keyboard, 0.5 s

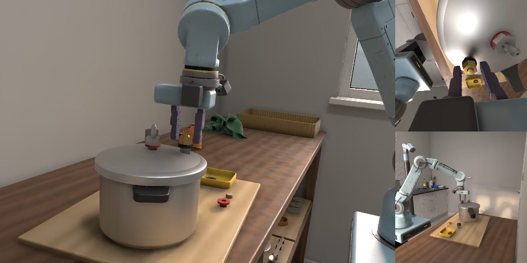R 6 142 625, -1 100 0, -94 -1 33, 32. Camera 335, 2 21 98, 100 -8 0

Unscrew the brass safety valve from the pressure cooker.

> a12 s9 k1 e57
